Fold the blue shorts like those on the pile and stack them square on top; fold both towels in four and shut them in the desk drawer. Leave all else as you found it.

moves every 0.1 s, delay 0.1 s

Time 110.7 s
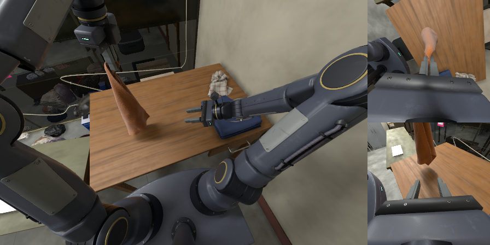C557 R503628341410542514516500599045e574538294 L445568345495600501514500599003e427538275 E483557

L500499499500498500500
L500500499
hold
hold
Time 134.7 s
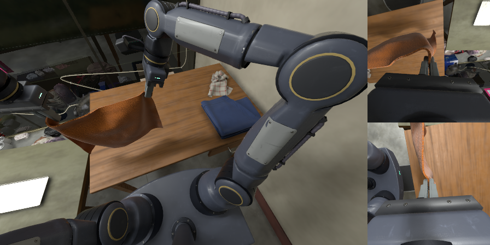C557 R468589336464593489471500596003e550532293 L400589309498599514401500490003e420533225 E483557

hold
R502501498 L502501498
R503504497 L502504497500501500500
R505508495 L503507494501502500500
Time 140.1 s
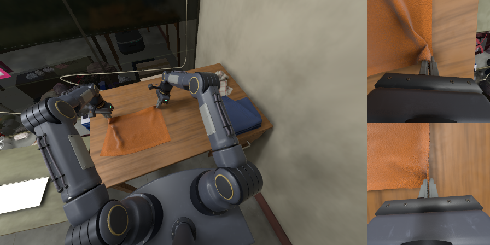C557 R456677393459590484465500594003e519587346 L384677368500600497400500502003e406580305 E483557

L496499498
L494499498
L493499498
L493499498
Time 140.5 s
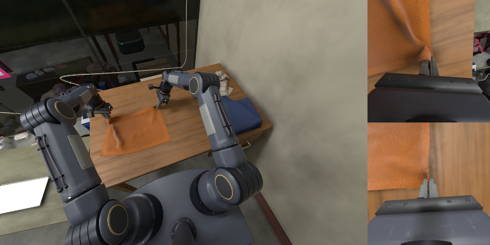C557 R456677393459590484465500594003e519587346 L382677368500600497400500502003e405580304 E483557

L493499498
R501499499500500500508 L494499499500500500510
L496499499500500500508
R500499500500500500521 L498499499500500500521
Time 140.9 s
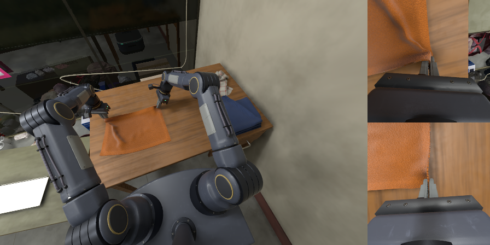C557 R456677393459590484465500594003e519587346 L379677368500600497400500502003e404582304 E483557

L498500499
R500499500500499500515 L498500500500500500519
R502499502 L495499500
R503498505 L492499499501500500504
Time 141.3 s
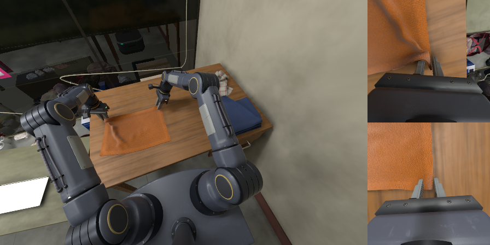C557 R456677394460590484464501593028e519587346 L378677368500600497400500502026e403583304 E483557

R505497507 L488499498
R507496508500500500504 L486498498501501501500
R508495509 L485498498502502501500
R508495508 L486497499502502500504
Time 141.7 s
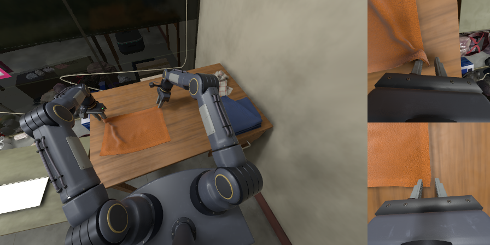C557 R458676397460590484464501593032e520589346 L373677368500600498400500502030e401584303 E483557

R506495506 L488497498
R504494504501500500506 L493497498501502500505
R503491500 L499494497501504500500
R503488495501501498506 L503490495500506500505
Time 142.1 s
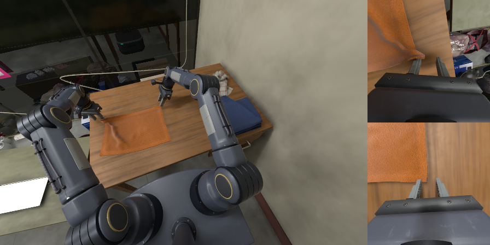C557 R460675400460590484464500593038e520590347 L368676367500600500400500505039e399585302 E483557

R503485490501500496500e495481491 L506485492500509500500
R504482488502500495505 L507480489500511500505
R504480485503500494500 L508477487500513500500
R504480484503500493505 L509476486500513500505
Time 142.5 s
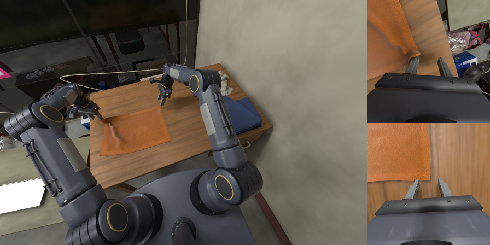C557 R461668397464592486464500593049e520581344 L369670364500600500402500517049e399578299 E483557

R504481486502500493500 L509478487500512500500
R504483487502500494500 L508480488500512500500
R503488490502500496500 L506485491500509500500
R502491493501500497500 L505489494500505500500
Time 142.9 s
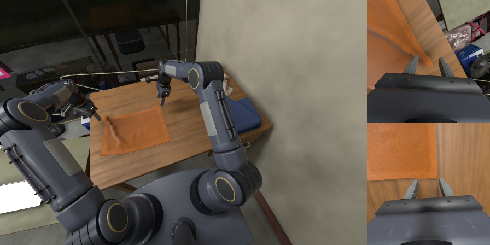C557 R463661391473596490464500593054e518570338 L373661359500600500407500536054e399568293 E483557

R502496496 L503495497500503500500
hold
hold
hold
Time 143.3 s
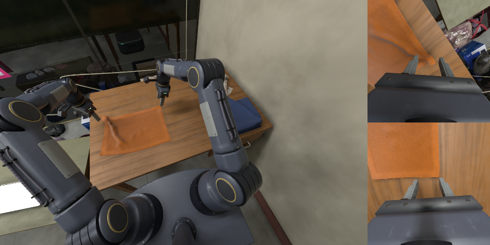C557 R463659389476597491465500593054e518568336 L374659358500600500409500541054e400566291 E483557

R501499498 L501499498500501500500
R501500496501500499503 L502500497500503500503
R501502493501500498500 L503502496500507500500
R501503490501500498500 L504503495500510500500
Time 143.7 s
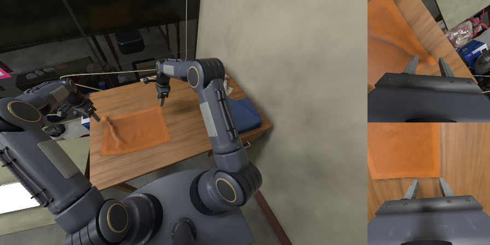C557 R463659388477597491464500593054e517567336 L374659357500600500410500544054e400566291 E483557

R502504487501501497500 L505504494500512500500
R502505485501501496504 L507505492500514500505
R502507484501501496500 L507506491500516500500
R502508483502500496506 L507507492500518500506
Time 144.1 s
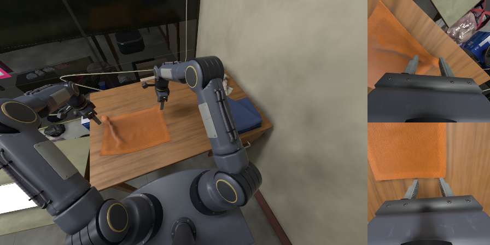C557 R464661383482598493465500594054e516565333 L376661355500600500421500561055e399565290 E483557

R502508482502500496500 L508508491500519500500
R502508481502501495500 L508508491500519501500e494501495
R502509482501501495500 L508508491500519500500
R501509482501501496500 L507509491500518500500
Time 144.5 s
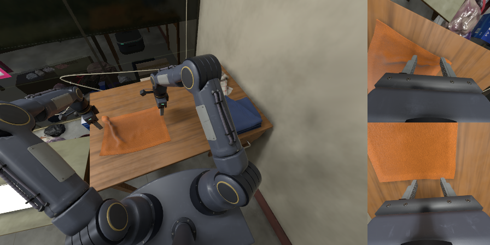C557 R464665376488599496466500594060e512561329 L379665351500600500441500581060e397564287 E483557

R502509484501501496500 L507509492500516500500
R502509485502500496500 L507509492500516500500
R501509487502500496500 L505508493500514500500
R501508489501501497503 L505508494501511500503
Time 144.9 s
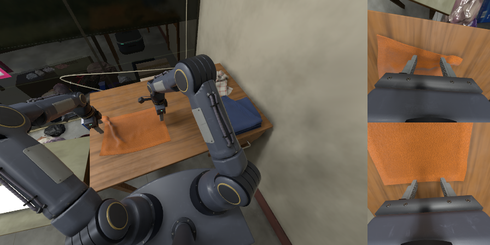C557 R465670369494600498467500594060e508560326 L382670348500600500463500593060e395564286 E483557

R501508492 L504508495500508500500
R501508494500500499500 L503508497500506500500
R501508496501500498500 L503508498500505500500
R501509496 L502509497500504500500
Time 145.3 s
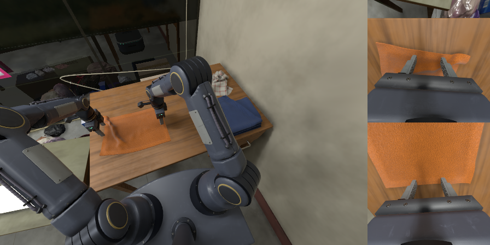C557 R465673366497600499468500595063e505561324 L383674346500600500474500597063e394566286 E483557

R501510497500500499500 L502509497500504500500
R501510498500500499500 L502509498500504500500
R501509498 L502509499500503500500
R501508497501500499500 L502508499500502500500
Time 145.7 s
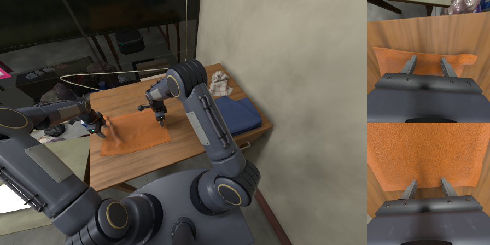C557 R465678365499600499468500595063e503563325 L384678346500600500480500598063e394568287 E483557

R501507498 L502506498500502501500
R501505498 L502505498500502501497
R501503498500500500497 L502504499500501500496
R501504499500500500496 L501503499500500499490
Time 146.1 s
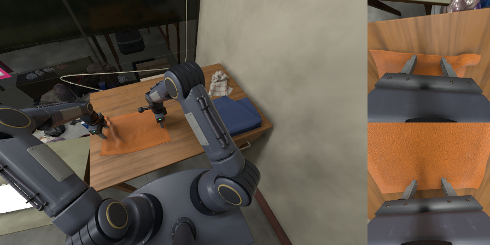C557 R464680365500600500468499595063e501564325 L384680346500600500483500598061e393569288 E483557

R501504499499500500509 L501503499500500500503
hold
hold
hold
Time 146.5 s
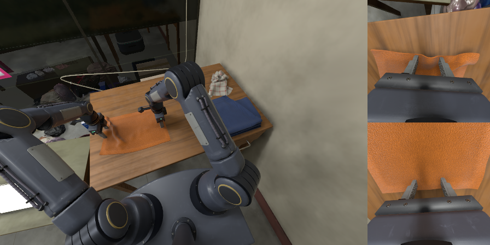C557 R464680365500600500468500595061e501565325 L384680346500600500483500599053e393569288 E483557

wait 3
R501503498500500500497 L501503499500500500497
R501502498500500500490 L501502499500500500490
R501503498500500500490 L501502499500500500490
L501503499500500500490
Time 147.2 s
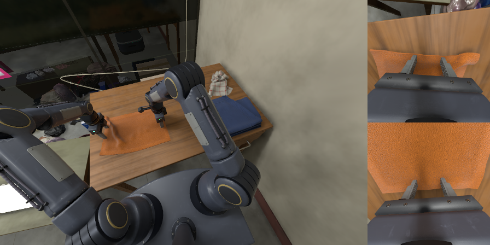C557 R464680365500600500468500595054e501564325 L384680346500600500483500599061e393569288 E483557

R501502499500500500504
R501503499500500500494 L501502499500500500493
hold
R502502498500500500490
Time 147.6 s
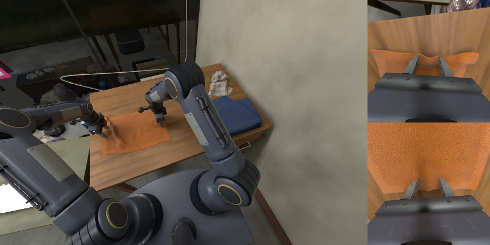C557 R464680365500600500468499595056e501564325 L384680346500600500483500599052e393569288 E483557

R502503498499500500490
R501503499
hold
R501503499500500500490 L501503499500500500490
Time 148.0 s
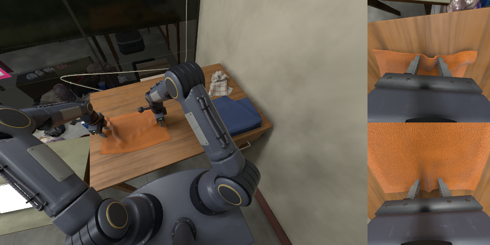C557 R464680365500600500468500595046e501564325 L384680346500600500483500599046e393569288 E483557

R501503499500500500490 L501503499500500500490
R501503499500500500490
hold
R501503499500500500490 L501502499500500500490
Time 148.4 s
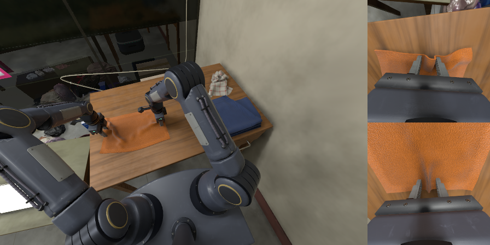C557 R464680365500600500468500595036e501564325 L384680346500600500483500599036e393569288 E483557

hold
hold
hold
hold
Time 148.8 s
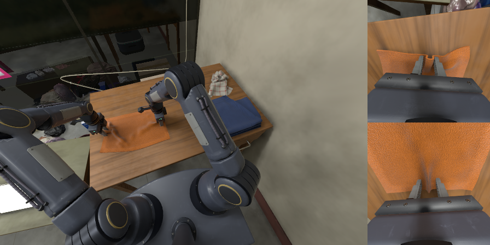C557 R464680365500600500468500595030e501564325 L384680346500600500483500599027e393569288 E483557

hold
R502503499500499500490 L501503499500499500490
hold
hold
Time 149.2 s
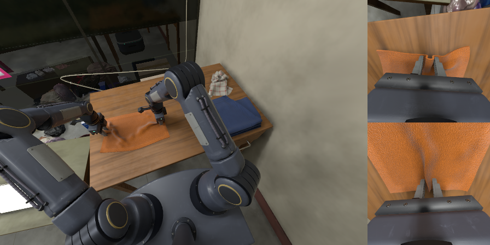C557 R464680365500600500467500594018e501564325 L384680346500600501482499598027e393569288 E483557

hold
hold
hold
R502503499500500500491 L501502499500500500491
hold
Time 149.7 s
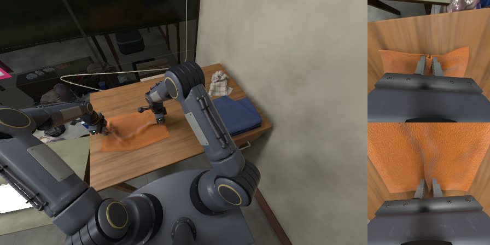C557 R464680365500600500467500594018e501564325 L384680346500600501482499598018e393569288 E483557

hold
hold
R501503499500500499495 L501503499499500500493
hold
